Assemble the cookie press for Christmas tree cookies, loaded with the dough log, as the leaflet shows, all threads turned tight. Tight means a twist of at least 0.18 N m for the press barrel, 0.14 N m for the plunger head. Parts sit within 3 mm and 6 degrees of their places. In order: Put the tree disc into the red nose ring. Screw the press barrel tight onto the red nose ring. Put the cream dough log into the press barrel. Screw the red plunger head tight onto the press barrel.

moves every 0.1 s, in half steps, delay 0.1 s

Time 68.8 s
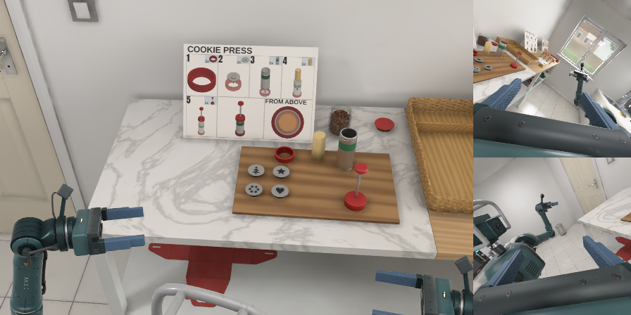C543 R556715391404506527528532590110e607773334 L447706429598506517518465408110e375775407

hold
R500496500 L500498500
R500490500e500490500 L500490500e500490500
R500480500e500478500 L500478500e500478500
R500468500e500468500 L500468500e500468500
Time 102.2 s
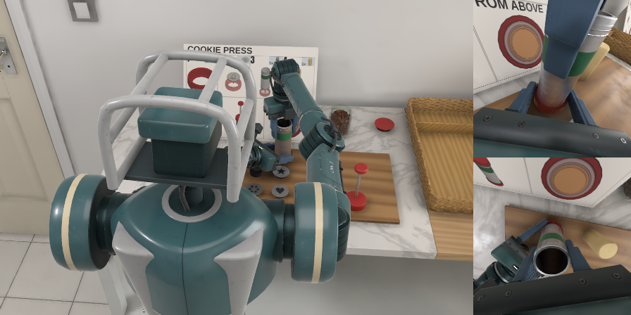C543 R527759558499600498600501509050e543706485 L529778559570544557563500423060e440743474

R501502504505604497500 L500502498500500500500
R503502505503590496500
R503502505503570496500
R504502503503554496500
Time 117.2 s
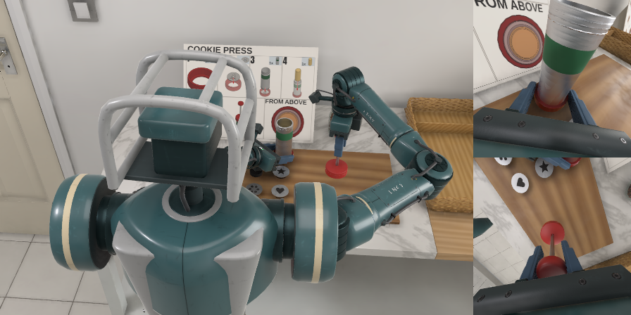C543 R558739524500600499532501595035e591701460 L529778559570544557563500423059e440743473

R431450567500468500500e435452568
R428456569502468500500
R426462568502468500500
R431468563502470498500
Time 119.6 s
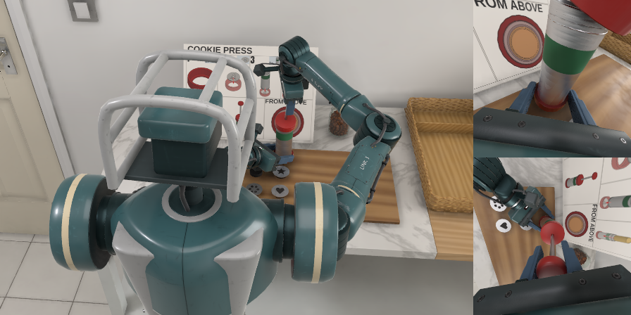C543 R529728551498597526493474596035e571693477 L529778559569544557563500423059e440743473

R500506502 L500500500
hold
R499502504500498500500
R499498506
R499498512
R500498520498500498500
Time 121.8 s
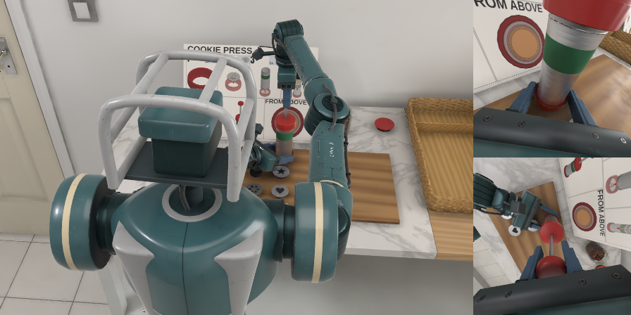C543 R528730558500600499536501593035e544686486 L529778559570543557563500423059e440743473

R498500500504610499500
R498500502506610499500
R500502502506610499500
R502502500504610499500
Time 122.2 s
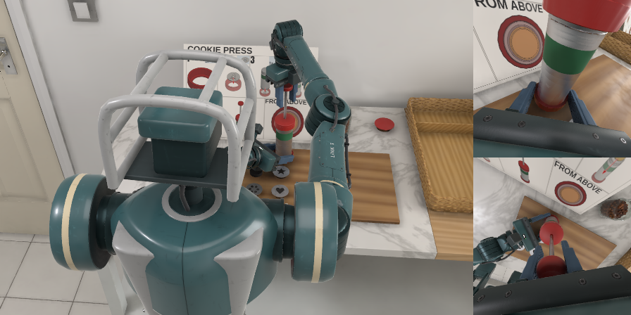C543 R528730558499600500593501537035e546687486 L529778559570543557563500423059e440743473

R502502500502610498500
R502502500502610498500
R500500500502610498500
R500500500502610498500
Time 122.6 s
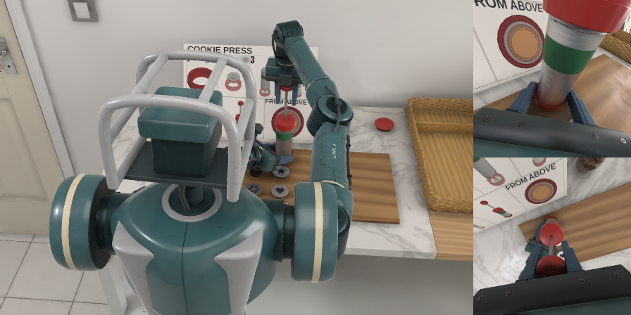C543 R528730558500600501590501456035e546688486 L529778559569544557563500423059e440743473

R500500500502610498500
R500500500502612500500
R500500500504610501500
R500500502504610501500
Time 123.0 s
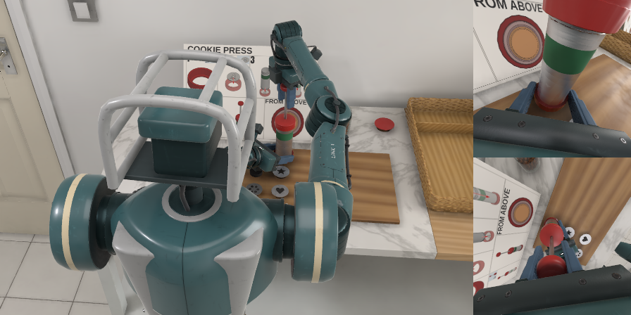C543 R528730558501600500527499404035e545688486 L530778559569544557563501423059e440743473

R499502504504610501500
R499502504506610501500
R500500502506610499500
R502502502504604501510
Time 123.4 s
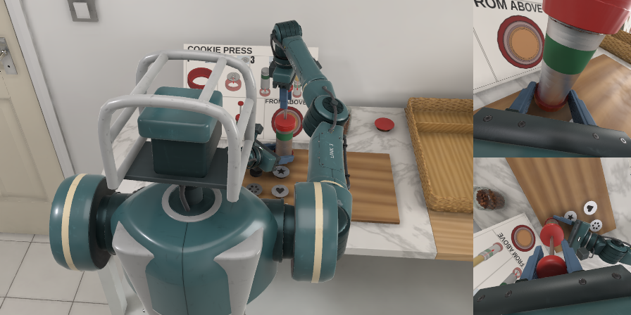C543 R528730558500600499447500415035e544688486 L530778559570543557563501423059e440743473

R502502502502564500500
R500500502502522498500
hold
R500500500500492500500
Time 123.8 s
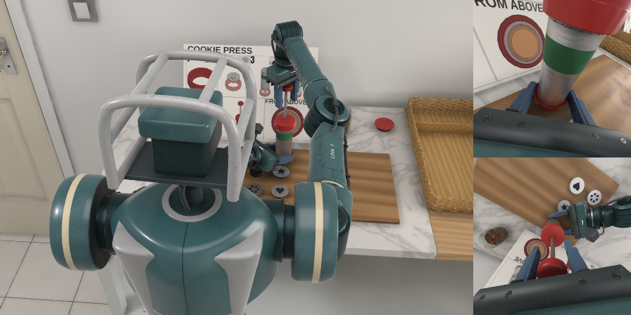C543 R528731558500600500419500442045e544688486 L529778559570544557563500423059e440743473

R500500500498454500500
R500500500498412500500
R500500500498392500500
R500500500498390500500
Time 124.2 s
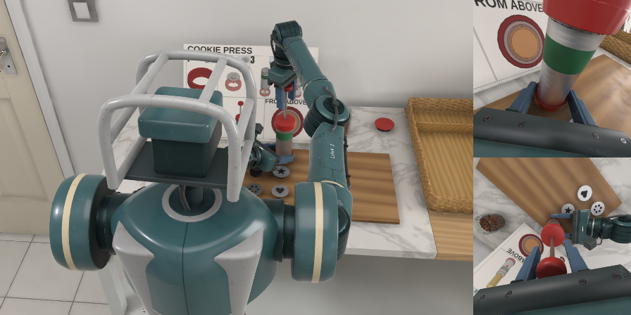C543 R528731558500600500452500412045e544688486 L529778559570544557563500423059e440743473

R500500500498390502500
R500500500496390499500
R502500500496390499500
R500500500498390500500
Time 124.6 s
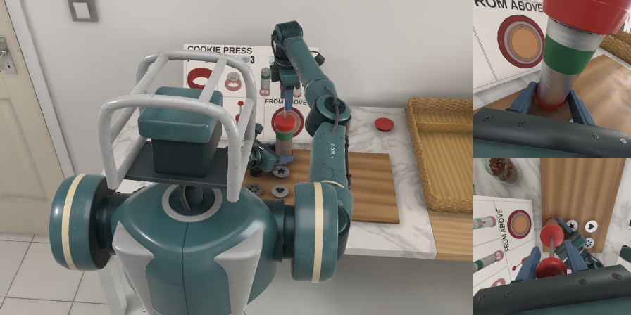C543 R528731558500600500532499405045e544687486 L529778559569544557563500423059e440743473

R500498500498390500500
R500500500498390500500
R500500500498390502500
R500500500498390502500
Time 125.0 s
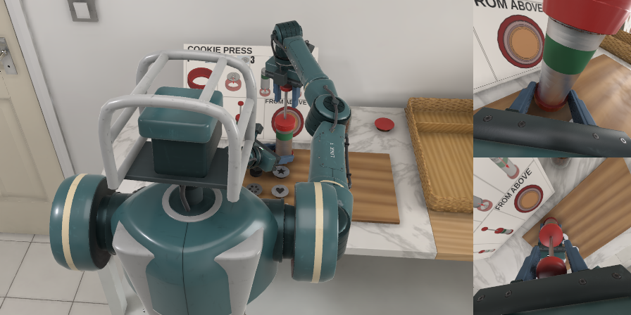C543 R528731558500600500592500460045e545687486 L529778559570544557563500423059e440743473

R500498500498390500500
R500500500498390500500
R500500500498390500500
R502500500498390500500
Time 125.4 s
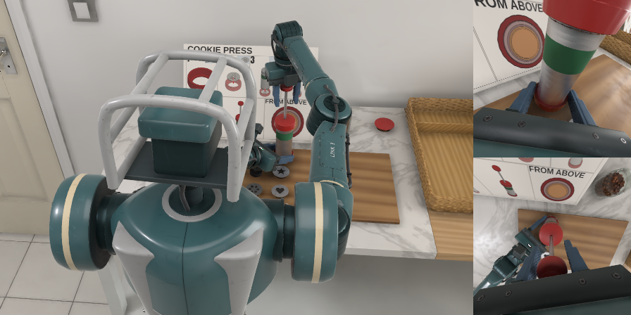C543 R528731558500600500591500541045e545686486 L529778559570544557563500423059e440743473

R500500500498390500500
R500500500496390499500
R500500500496390499500
R500500500498390500500
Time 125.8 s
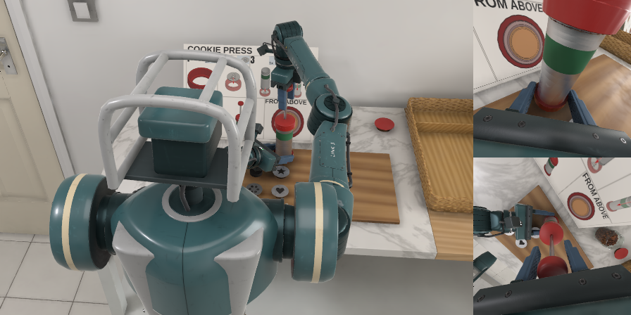C543 R528731558500600500530500595045e545686486 L529778559570544557563500423059e440743473

R500500500498390502500
R500500500496390499500e494506501
R498500500498390500500
R500502500498390500500
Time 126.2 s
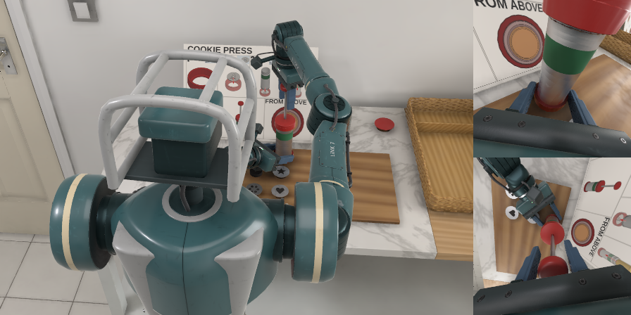C543 R528731558500600500450500587045e545687486 L529778559570544557563500423059e440743473

R502500500498390500500
R500500502496398499500
R500500500498436500500
R498500500500476500500
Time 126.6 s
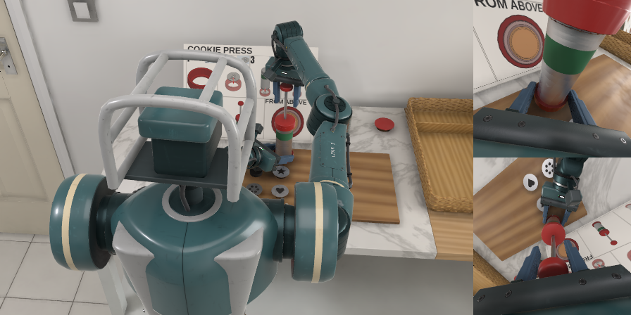C543 R528731558500600500404500528045e545686486 L529778559570544557563500423059e440743473

hold
R500500500
R500500500500502500479
hold
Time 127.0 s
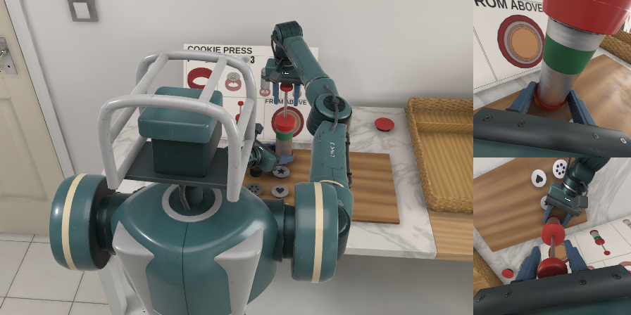C543 R528731558500600500403500523044e545686486 L529778559570544557563500423059e440743473

R502498500500508500500
R502500500500548500500
R500500500502588500500
R500500500502606498500
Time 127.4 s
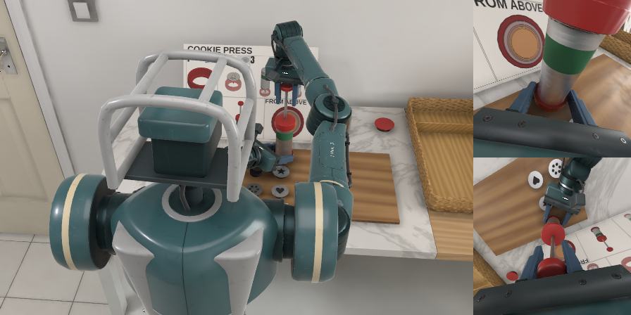C543 R528731558500600500412500547035e545686486 L529778559569544557563500423059e440743473

R500500500504610499500
R500500500504610501500
R500500502504610501500
R499500504504610501500
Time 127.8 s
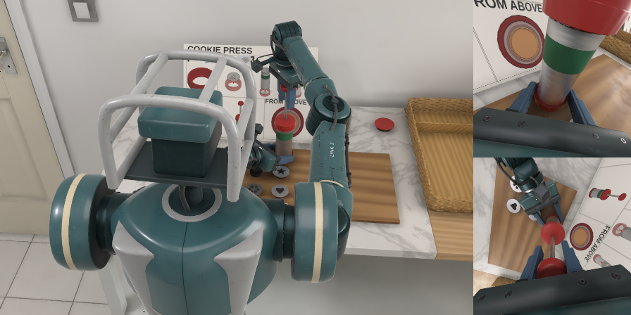C543 R528731558501600499474501597035e544686486 L530778559569544557563501423059e440743473

R499500504506610501500
R502500502506610499500
R502500502506610499500
R502500502506610499500
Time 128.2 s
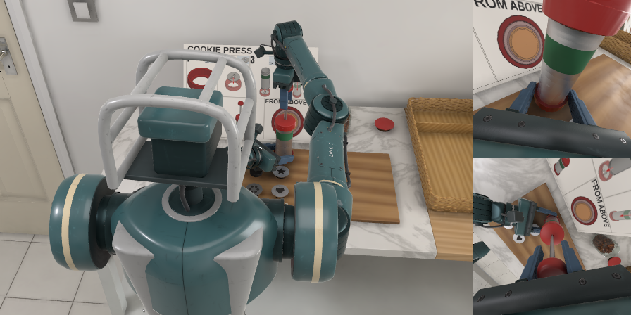C543 R528731558500600499554501584035e544687486 L530778559569544557563501423059e440743473

R502500502505610497500
R502500502505612497500
R502500502505610497500
R502500500504610499500
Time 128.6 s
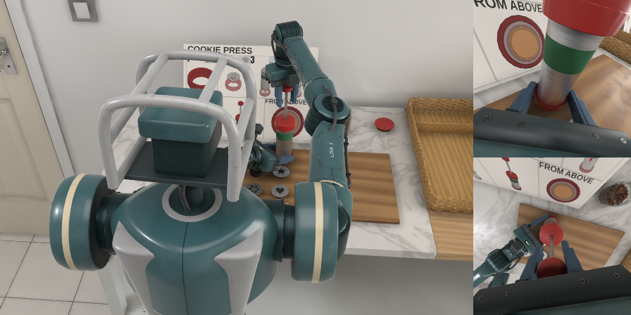C543 R528731558500600500599500516035e544687486 L530778559570543557563500423059e440743473

R502500500502610498500
R500500500502610498500
R498500500502610498500
R498500498502610500500
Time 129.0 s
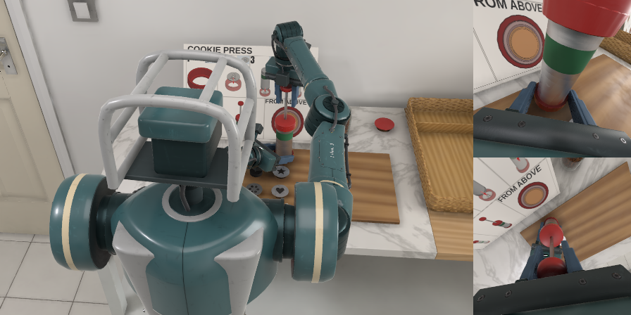C543 R528731559501600500578500438035e544687486 L530778559570544557563500423059e440743473

R500500500504610501500
R500500500504610501500e502510502
R498500502504610501500
R498500502504610499500
